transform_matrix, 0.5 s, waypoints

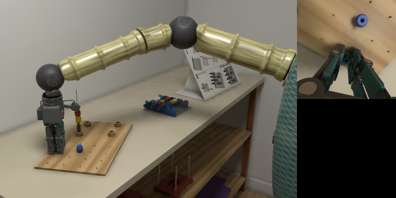R 850 219 38, 0 0 -100, -57 82 0, 19. Base. Camera 97 914 541, 47 -82 -33, -87 -50 1
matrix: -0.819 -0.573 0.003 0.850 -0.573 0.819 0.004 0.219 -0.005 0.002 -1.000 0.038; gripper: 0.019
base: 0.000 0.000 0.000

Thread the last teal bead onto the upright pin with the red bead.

matrix: -0.829 -0.559 -0.002 0.851 -0.559 0.829 0.000 0.210 0.001 0.001 -1.000 0.135; gripper: 0.000
